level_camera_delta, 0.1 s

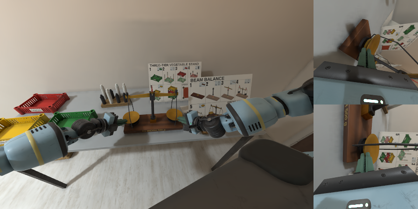R 138 473 410, -48 55 68, -31 -83 46, 3. L -187 473 390, 54 55 63, 35 -83 43, 2. Base. Camera 552, 0 66 75, 100 0 0

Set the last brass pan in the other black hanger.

R492507500500500500497 L507507501500500500498 B500500500
